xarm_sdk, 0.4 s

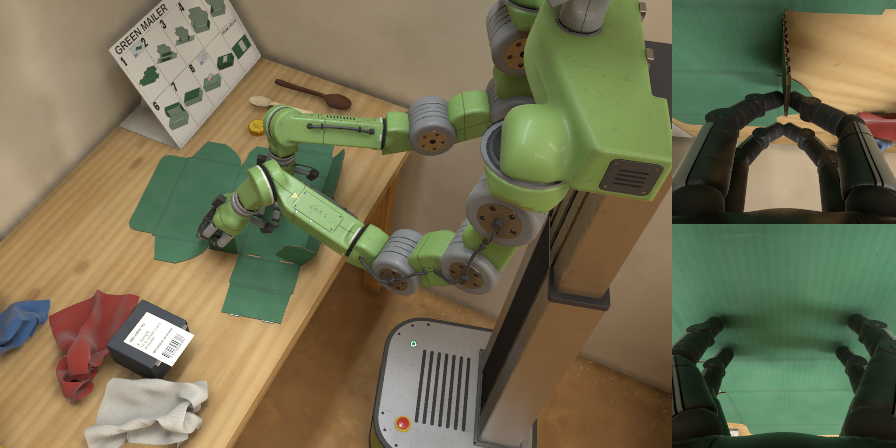R 543 -127 838, 13 -1 -99, 2 100 0, 117, tips 19 -65 146, 18 68 145, -18 64 147, -18 -64 147. L 650 40 888, 58 -2 -82, 2 100 -1, 0, tips 19 9 145, 18 -7 145, -18 -6 147, -18 6 147. Base. Camera 232 900 2113, 10 -61 -79, -98 -19 2
right.set_servo_cartesian([543.5, -126.8, 837.9, -179.8, 7.7, 179.0])
right.set_gripper_position(790)
right.move_thumb(18.7, -65.1, 145.9)
right.move_index(18.4, 68.1, 145.3)
right.move_middle(-18.4, 63.6, 146.6)
right.move_ring(-18.4, -64.0, 147.2)
left.set_servo_cartesian([649.8, 40.1, 888.1, -179.6, 35.4, 178.9])
left.set_gripper_position(2)
left.move_thumb(18.5, 9.0, 145.3)
left.move_index(18.4, -7.3, 145.2)
left.move_middle(-18.4, -5.7, 146.6)
left.move_ring(-18.4, 5.8, 146.6)
base.move(0.0, 0.0, 0.0)

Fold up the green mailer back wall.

right.set_servo_cartesian([542.9, -127.6, 823.6, -179.9, 8.1, 178.6])
right.set_gripper_position(686)
right.move_thumb(18.7, -63.2, 147.4)
right.move_index(18.4, 64.1, 147.0)
right.move_ring(-18.4, -63.1, 147.3)
left.set_servo_cartesian([647.9, 40.0, 890.0, -179.7, 35.2, 178.9])
left.set_gripper_position(0)
left.move_thumb(18.5, -20.8, 125.8)
left.move_index(18.4, 32.8, 114.5)
left.move_middle(-18.4, 37.7, 110.2)
left.move_ring(-18.4, -37.9, 110.6)
